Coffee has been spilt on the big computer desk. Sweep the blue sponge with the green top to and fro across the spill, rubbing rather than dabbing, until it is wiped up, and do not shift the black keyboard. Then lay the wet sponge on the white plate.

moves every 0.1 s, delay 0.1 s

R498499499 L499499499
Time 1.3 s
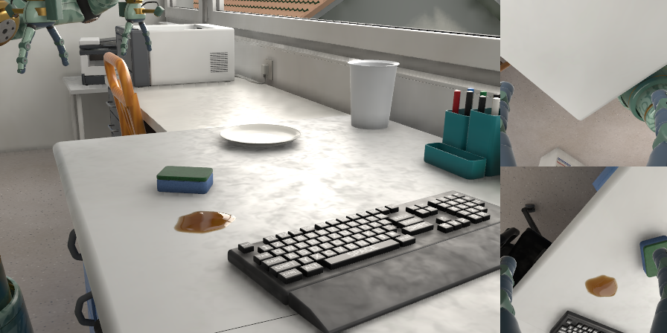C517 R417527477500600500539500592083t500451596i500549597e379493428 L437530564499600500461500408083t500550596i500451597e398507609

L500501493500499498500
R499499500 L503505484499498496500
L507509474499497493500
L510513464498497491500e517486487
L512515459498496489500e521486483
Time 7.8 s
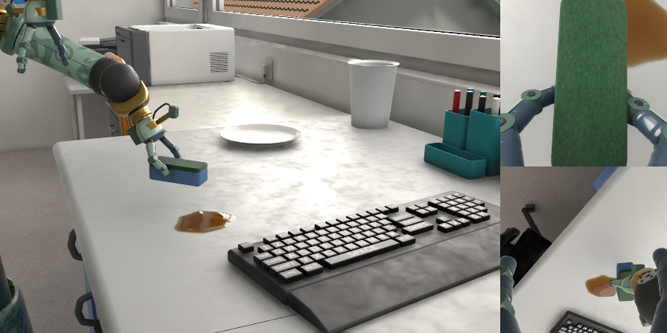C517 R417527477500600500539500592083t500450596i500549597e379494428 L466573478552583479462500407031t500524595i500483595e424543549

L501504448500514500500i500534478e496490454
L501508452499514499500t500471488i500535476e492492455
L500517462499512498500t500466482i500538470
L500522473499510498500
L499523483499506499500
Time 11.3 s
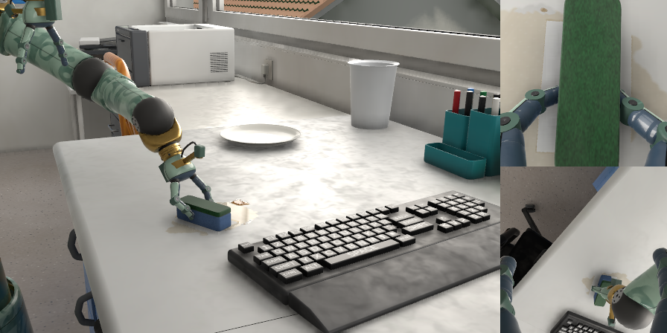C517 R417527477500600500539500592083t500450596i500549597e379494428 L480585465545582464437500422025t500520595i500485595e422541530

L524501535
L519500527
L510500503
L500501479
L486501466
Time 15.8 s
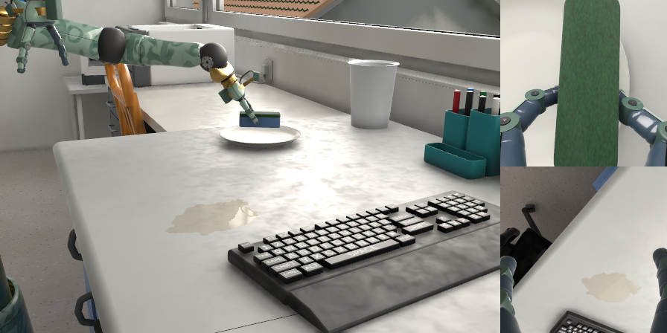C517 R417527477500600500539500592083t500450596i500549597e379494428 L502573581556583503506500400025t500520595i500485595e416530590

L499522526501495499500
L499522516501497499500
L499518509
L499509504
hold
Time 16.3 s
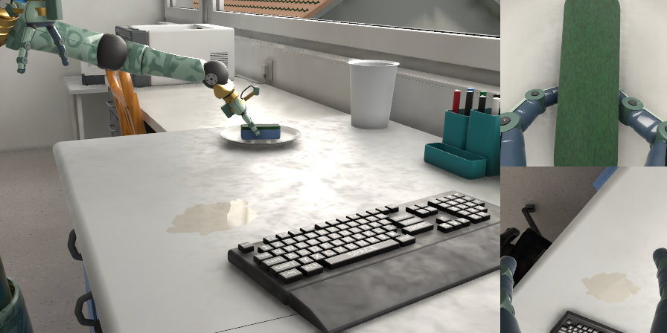C517 R417527477500600500539500592083t500450596i500549597e379494428 L503583590557582507511500401025t500520595i500485595e416534589

hold
hold
Lt500483494i500524489
Lt500501500i500501500
Lt500502500i500498500
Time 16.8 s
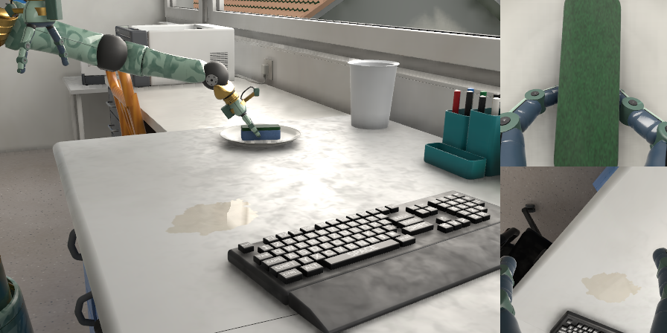C517 R417527477500600500539500592083t500450596i500549597e379494428 L503583590557582507511501401027t500522595i500484596e416534588

Lt500503500i500497500
Lt500509500i500488500
Lt500522500i500473500
Lt500526500i500468499
Lt500515501i500480500
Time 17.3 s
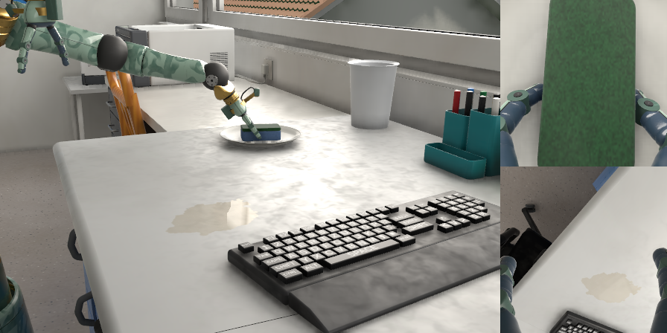C517 R417527478500600500539500592083t500450596i500549597e379494428 L503584590557582507511501401060t500537596i500467597e416534588

Lt500505500i500493499
hold
Lt500499500
hold
hold
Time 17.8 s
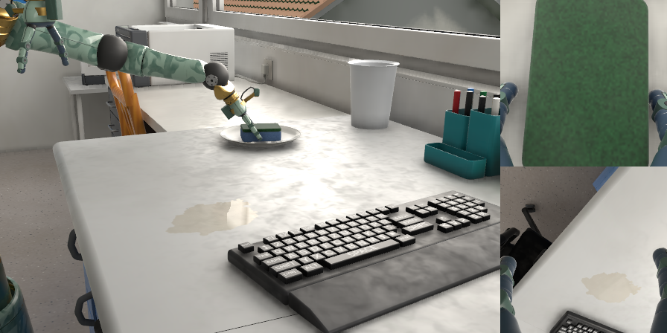C517 R417527477500600500539500592083t500450596i500549597e379494428 L503583590557582507511501401083t500547596i500454596e416534588

hold
L497492499
L495481499
L492469499
L488459498
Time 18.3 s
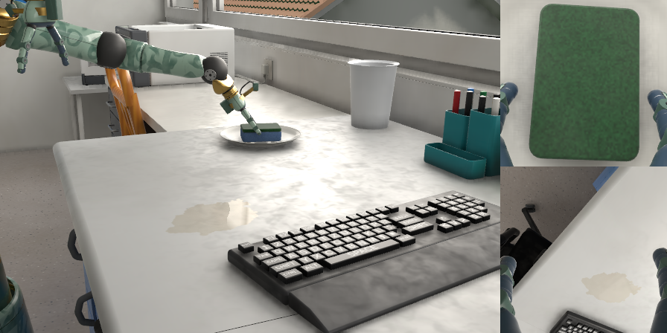C517 R417527477500600500539500592083t500450596i500549597e379494428 L501576589557582507511501401083t500547596i500454596e414531592

L486457498
L486461498
L489473498
L493487499
hold
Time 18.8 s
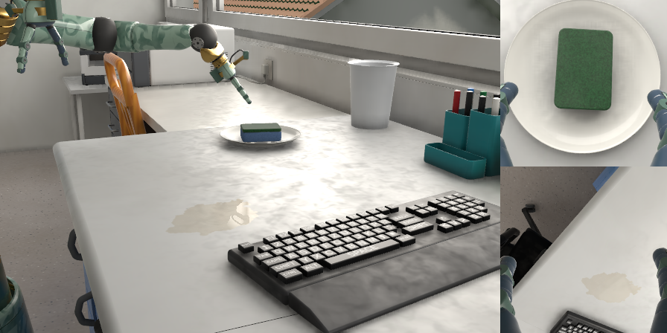C517 R417527477500600500539500592083t500450596i500549597e379494428 L496560589557582507511501401083t500547596i500454596e409524599

hold
hold
hold
hold
hold
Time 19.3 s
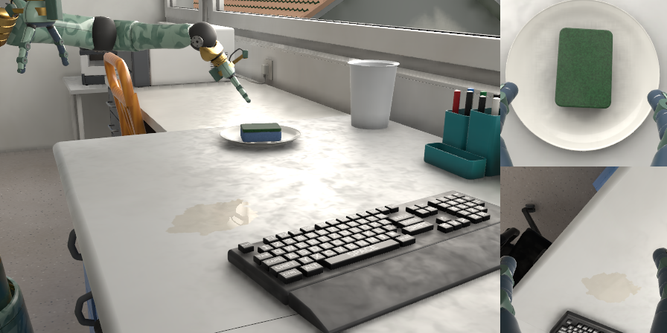C517 R417527477500600500539500592083t500450596i500549597e379494428 L496560589557582507511500401083t500547596i500454596e409524599

hold
hold
hold
hold
hold
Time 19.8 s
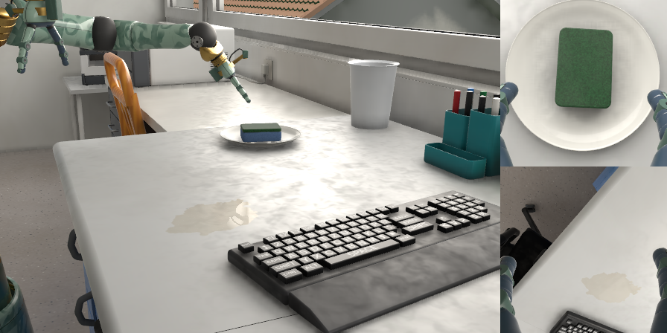C517 R417527477500600500539500592083t500450596i500549597e379494428 L496561589557582507511501401083t500547596i500454596e409524599

hold
hold
hold
hold
hold
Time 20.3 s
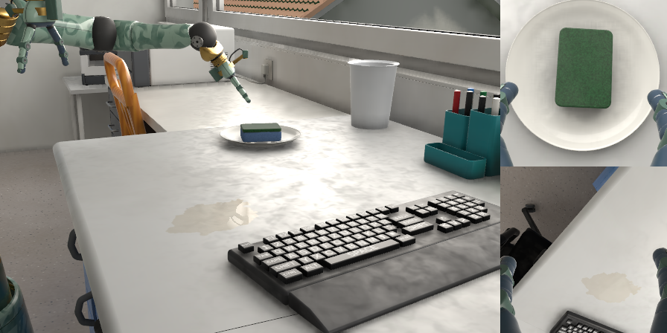C517 R417527477500600500539500592083t500450596i500549597e379494428 L496561589557582507511501401083t500547596i500454596e409524599

done
